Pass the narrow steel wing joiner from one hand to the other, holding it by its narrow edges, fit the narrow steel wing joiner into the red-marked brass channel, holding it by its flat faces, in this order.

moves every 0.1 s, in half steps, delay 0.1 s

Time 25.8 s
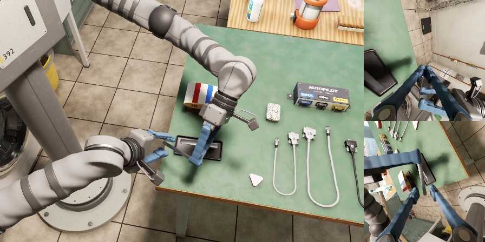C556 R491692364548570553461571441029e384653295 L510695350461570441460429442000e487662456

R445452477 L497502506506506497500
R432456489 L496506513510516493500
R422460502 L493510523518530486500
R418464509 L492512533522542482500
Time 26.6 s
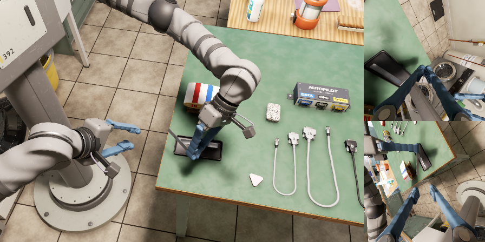C556 R467679362548570552461571441029e366646287 L508698358458585467432447449000e488650449

R423472513 L492514541518554468500
R434476510 L492514541517554467500
R452482508 L493514543514554464500
R468488506 L495514541511554464500
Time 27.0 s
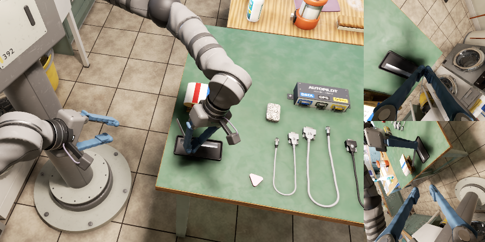C556 R454674364548570552461571441029e355643285 L507700365469594488411467470000e488643447

L495516541508554464500e514492535
R493498502 L496518543504552466500
L501526547501546469500
L505534551500540473500
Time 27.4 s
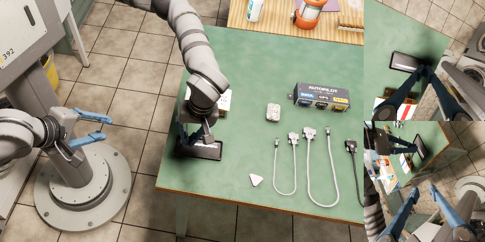C556 R451673365548570553461571441029e352642284 L506703372488599499401488499000e491641452

L508532545499530480500
L506526532501520487500
L504514517500510494500
L502506507500506497500
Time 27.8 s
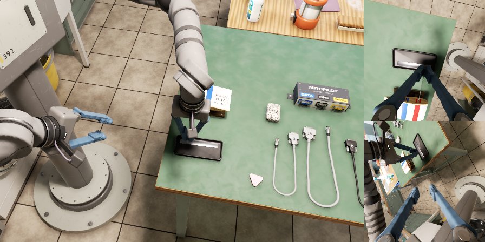C556 R451673365548570553461571441029e352642284 L507708379499600500401499516000e493642461

hold
hold
L500500500
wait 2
L499500501500498500500
L499500504
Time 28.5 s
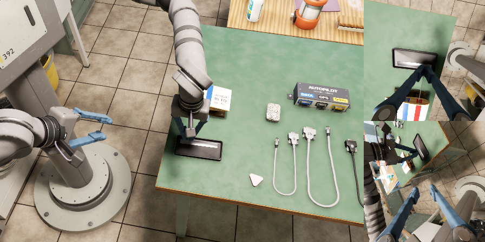C556 R451673365548570553461571441029e352642284 L507708380500600500402500518000e493643462

L500500508
L502500513
L502500515
L502500515
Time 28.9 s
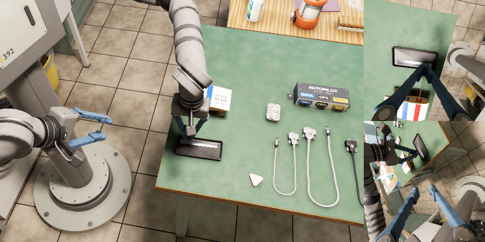C556 R451673365548570553461571441029e352642284 L507708381500600500401500517000e493643464

L502500513
hold
hold
hold
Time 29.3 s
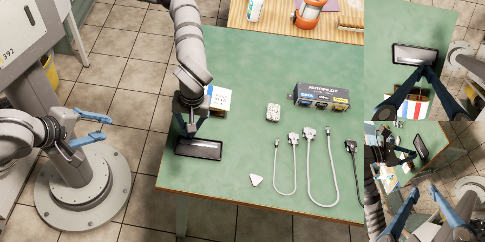C556 R451673365548570553461571441029e352642284 L507708383500600500401500517000e494643466

L500500503
L502498513
L504498522
L507498534
L507500539
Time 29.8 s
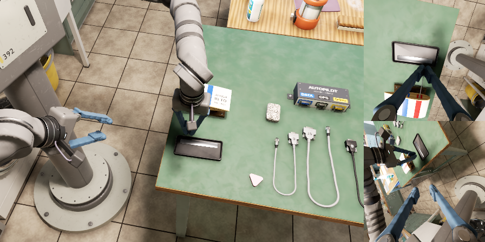C556 R451673365548570553461571441029e352642284 L508708386500600500401500517000e494643468

L507500542500498500500
L507500542
L506500538500500500500
L506500532
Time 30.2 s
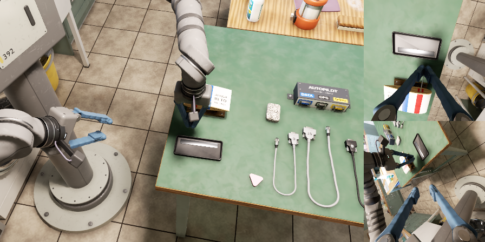C556 R451673365548570553461571441029e352642284 L509708393501600499401501516000e495643475

L504500525
L502498518
L502500513
hold
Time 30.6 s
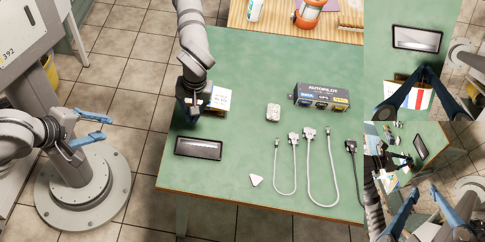C556 R451673365548570553461571441029e352642284 L510708397500600499401501517000e495642479

L502500504
L502500504
hold
hold
L500500500
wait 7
L500500500500500500518
hold
hold
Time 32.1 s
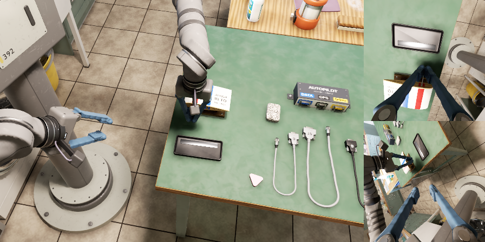C556 R451673365548570553461571441029e352642284 L510708397500600499401500517000e495642480

hold
hold
hold
L500496500
L500484497
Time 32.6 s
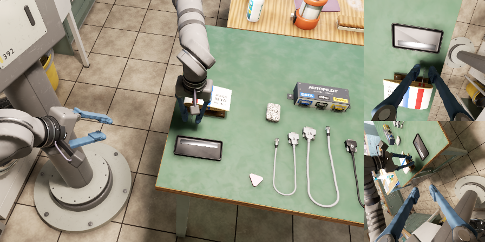C556 R451673365548570553461571441029e352642284 L510708397500600499401501517024e495642480

L500466494
L498442482
L496424472
L493422464
